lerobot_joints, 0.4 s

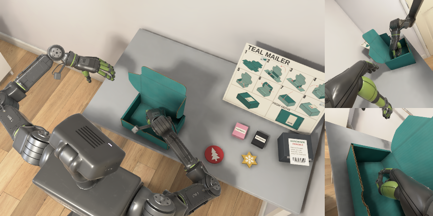R joints 42 22 -59 112 33 -78 27, 429 14 811, 0 0 -100, 76 65 0, 0, tips 33 78 95, 29 110 121, 6 40 64, -10 38 59, -22 37 55. L joints 33 67 -25 94 119 -66 -59, 464 299 932, 14 -33 -93, -37 86 -36, 96, tips 15 12 123, 21 -106 124, 4 -107 126, -13 -107 121, -28 -104 102. Torso joints 374. Base. Camera -119 -309 2136, 43 22 -88, 47 -88 1
{"right_j1.pos": 41.6, "right_j2.pos": 22.0, "right_j3.pos": -58.6, "right_j4.pos": 112.0, "right_j5.pos": 32.7, "right_j6.pos": -78.1, "right_j7.pos": 27.2, "right_grip.pos": 0, "right_thumb_x.pos": 33.2, "right_thumb_y.pos": 78.2, "right_thumb_z.pos": 94.8, "right_index_x.pos": 28.8, "right_index_y.pos": 110.3, "right_index_z.pos": 121.0, "right_middle_x.pos": 5.7, "right_middle_y.pos": 40.4, "right_middle_z.pos": 63.7, "right_ring_x.pos": -9.8, "right_ring_y.pos": 38.0, "right_ring_z.pos": 59.0, "right_little_x.pos": -22.2, "right_little_y.pos": 37.1, "right_little_z.pos": 54.8, "left_j1.pos": 32.6, "left_j2.pos": 67.0, "left_j3.pos": -25.0, "left_j4.pos": 94.5, "left_j5.pos": 118.8, "left_j6.pos": -66.4, "left_j7.pos": -59.1, "left_grip.pos": 100, "left_thumb_x.pos": 15.0, "left_thumb_y.pos": 12.0, "left_thumb_z.pos": 123.1, "left_index_x.pos": 21.4, "left_index_y.pos": -105.6, "left_index_z.pos": 124.3, "left_middle_x.pos": 3.8, "left_middle_y.pos": -106.6, "left_middle_z.pos": 125.6, "left_ring_x.pos": -12.8, "left_ring_y.pos": -106.8, "left_ring_z.pos": 121.4, "left_little_x.pos": -27.9, "left_little_y.pos": -104.5, "left_little_z.pos": 102.1, "t1.pos": 373.7, "forward.pos": 0.0, "left.pos": 0.0, "turn_left.pos": 0.0}

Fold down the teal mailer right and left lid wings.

{"right_j1.pos": 40.2, "right_j2.pos": 22.3, "right_j3.pos": -59.4, "right_j4.pos": 110.7, "right_j5.pos": 31.6, "right_j6.pos": -76.0, "right_j7.pos": 26.6, "right_grip.pos": 0, "right_thumb_x.pos": 33.4, "right_thumb_y.pos": 77.9, "right_thumb_z.pos": 94.7, "right_index_x.pos": 28.8, "right_index_y.pos": 110.0, "right_index_z.pos": 121.2, "right_middle_x.pos": 5.7, "right_middle_y.pos": 40.0, "right_middle_z.pos": 64.1, "right_ring_x.pos": -9.8, "right_ring_y.pos": 38.1, "right_ring_z.pos": 59.0, "right_little_x.pos": -22.1, "right_little_y.pos": 37.1, "right_little_z.pos": 54.7, "left_j1.pos": 30.2, "left_j2.pos": 65.8, "left_j3.pos": -22.6, "left_j4.pos": 89.8, "left_j5.pos": 122.2, "left_j6.pos": -65.1, "left_j7.pos": -63.1, "left_grip.pos": 100, "left_thumb_x.pos": 15.2, "left_thumb_y.pos": 11.4, "left_thumb_z.pos": 123.4, "left_index_x.pos": 21.4, "left_index_y.pos": -105.5, "left_index_z.pos": 124.5, "left_middle_x.pos": 3.9, "left_middle_y.pos": -107.2, "left_middle_z.pos": 125.4, "left_ring_x.pos": -12.8, "left_ring_y.pos": -106.9, "left_ring_z.pos": 121.4, "left_little_x.pos": -28.5, "left_little_y.pos": -104.5, "left_little_z.pos": 102.1, "t1.pos": 373.5, "forward.pos": 0.1, "left.pos": -0.1, "turn_left.pos": 0.0}
